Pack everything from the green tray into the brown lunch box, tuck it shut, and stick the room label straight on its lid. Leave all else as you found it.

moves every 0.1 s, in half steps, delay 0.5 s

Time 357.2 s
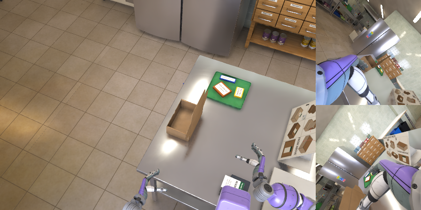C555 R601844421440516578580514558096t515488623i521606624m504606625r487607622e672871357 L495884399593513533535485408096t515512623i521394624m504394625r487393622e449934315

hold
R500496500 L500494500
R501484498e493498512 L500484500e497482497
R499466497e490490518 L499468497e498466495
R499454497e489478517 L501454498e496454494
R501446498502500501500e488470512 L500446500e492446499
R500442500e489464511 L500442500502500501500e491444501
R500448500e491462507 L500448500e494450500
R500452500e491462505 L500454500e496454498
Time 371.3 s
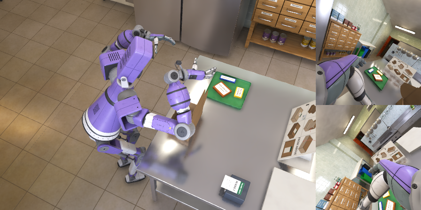C555 R557815540549516586585514449096t515488623i521606624m504606625r487607622e527851456 L504870627549545425415504447096t515526615i521380616m504379617r487379613e401898644

B519526455
B521529450
B523532446
B525534443
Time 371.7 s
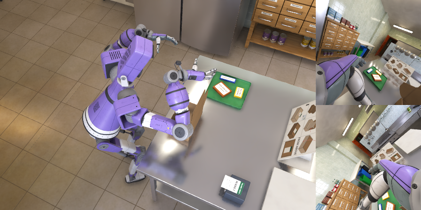C555 R558815538553516583582514445096t515488623i521606624m504606625r487607622e524851455 L508870627546545423413504450096t515526615i521380616m504379617r487379613e407898649

B526535440
B527536437
B527537435
B526537436
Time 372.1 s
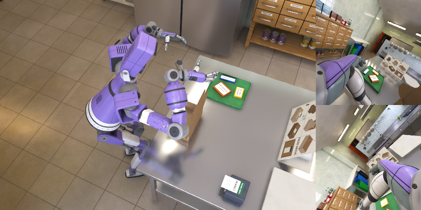C555 R562815533563516576575514435096t515488623i521606624m504606625r487607622e518851456 L524870628536545418408504462096t515526615i521380616m504379617r487379613e426898663

B527537435
B527536437
B525534441
B523532445
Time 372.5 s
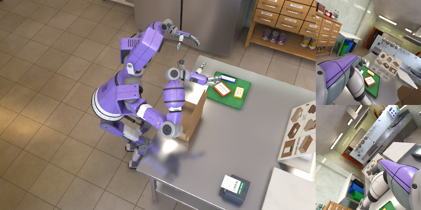C555 R566815526576516563562514423096t515488623i521606624m504606625r487607622e509851458 L546870627521545413402504479096t515526615i521380616m504379617r487379613e455898678

B521530449
B520528452
B517525458
B515521465
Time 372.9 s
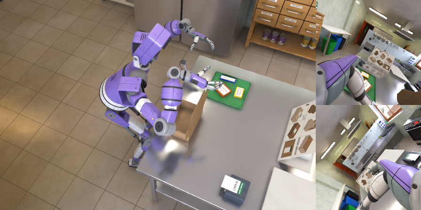C555 R569815518586516548546514412096t515488623i521606624m504606625r487607622e500851462 L568870621504545411400504498096t515526615i521380616m504379617r487379613e489898688

B512517472
B509513478
B505508486
B502504493
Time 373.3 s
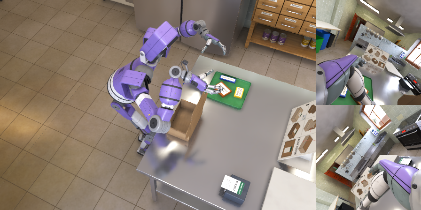C555 R570815511593516534532514406096t515488623i521606624m504606625r487607622e493851466 L585870613490545411401504513096t515526615i521380616m504379617r487379613e517898692

hold
hold
hold
hold
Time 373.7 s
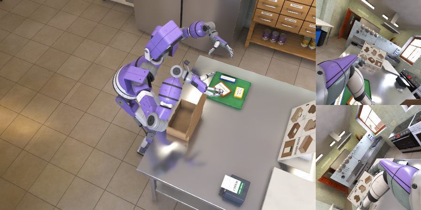C555 R571815507595516526524514404096t515488623i521606624m504606625r487607622e490851469 L594870607482545412403504522096t515526615i521380616m504379617r487379613e534898691

L502510494509504495500
L503520488518510488500
L505528483525512482500
L505532478527514481500
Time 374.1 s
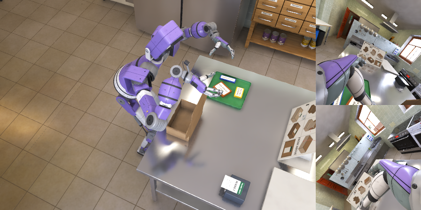C555 R570815506596516525523514404096t515488623i521606624m504606625r487607622e489851469 L595870606481545413403504523096t515526615i521380616m504379617r487379613e536898691

L505534478528514479500
L504534480528514479500
L502534479530514480500
L503534477530514480500
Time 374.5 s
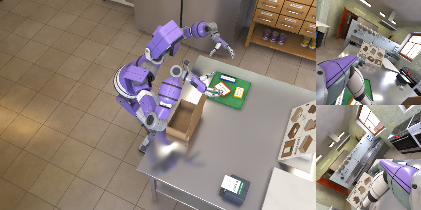C555 R570815506596516525523514404096t515488623i521606624m504606625r487607622e489851469 L595872605480549415403505525096t515526615i521380616m504379617r487379613e537896692

L505534478527514481500
L505534478528514479500
L502534479528514479500
L502536479528516479500
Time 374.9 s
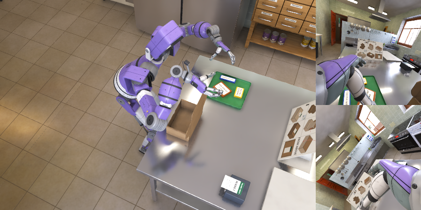C555 R570815506596516525523514404096t515488623i521606624m504606625r487607622e489851469 L597880601481569430409513538096t515526615i521380616m504379617r487379613e541889694

L503538477528516479500
L503536477527514481500
L501534477527514481500
L501536477530514480500
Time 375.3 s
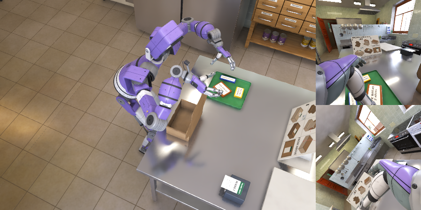C555 R570815506596516525522514404096t515488623i521606624m504606625r487607622e489851469 L598888597485585449415516551096t515526615i521380616m504379617r487379613e546878694

L501538477530514480500
L502536479528514479500
L502536479528514479500
L501538477528516479500
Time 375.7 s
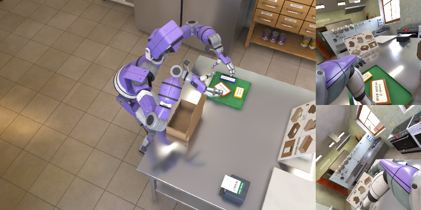C555 R570815506596516525522514404096t515488623i521606624m504606625r487607622e489851469 L599896594494595469424516563096t515526615i521380616m504379617r487379613e553882687

L501538477528516479500
L502536479527514481500
L501530483524510484500
L499524487518508488500
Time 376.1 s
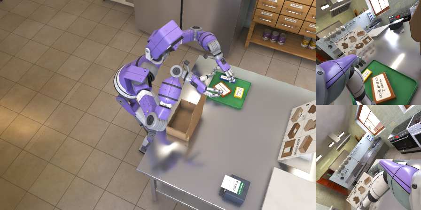C555 R570815506596516525522514404096t515488623i521606624m504606625r487607622e489851469 L599903590504599488432512572096t515526615i521380616m504379617r487379613e560887679

L499514493509506493500
hold
hold
L500524496500498500500t500499500i500501500m500501500r500501501
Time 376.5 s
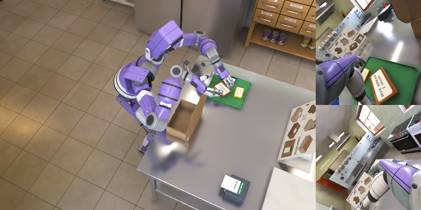C555 R570815506596516525522514404096t515488623i521606624m504606625r487607622e489851469 L601912586520598509443504582096t515526615i521380616m504379617r487379613e564892670

L500550494
L500560494m500501500
L502552496
L501542498
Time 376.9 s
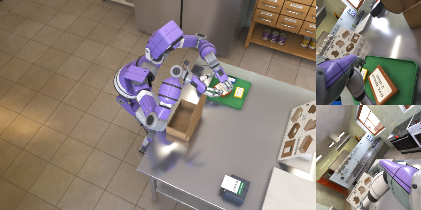C555 R570815506596516525523514404096t515488623i521606624m504606625r487607622e489851469 L601915584526595517447500585096t515526615i521380616m504379617r487379613e565893667

L500538500
L500532500
L500528500
L498518499
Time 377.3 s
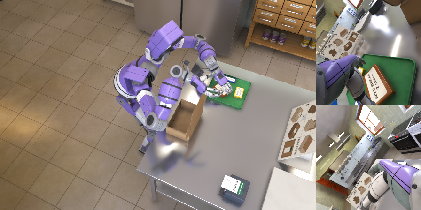C555 R570815506596516525523514404096t515488623i521606624m504606625r487607622e489851469 L601923583526595517446500584096t515526615i521381616m504380617r487380614e563897667

L500508500
L500506500i501501501
hold
L500502500501498503500t501498502i502502502m500503502r500504502
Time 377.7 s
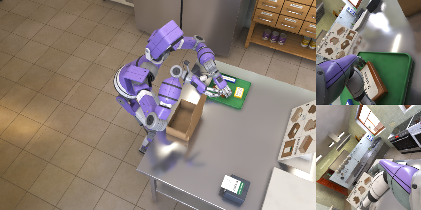C555 R570815506596516525523514404096t515488623i521606624m504606625r487607622e489851469 L601931583526595517446500584096t515525615i521381616m504380617r487380614e561900667

L500492500t501495503i501505504m500505504r500506504
L500482500i501506504m500505503
L500484500i500507504m500505503r500505503
L500492500t500498501i500507504m500506503r500506503
Lt500499501i500506503m500505503r500505503
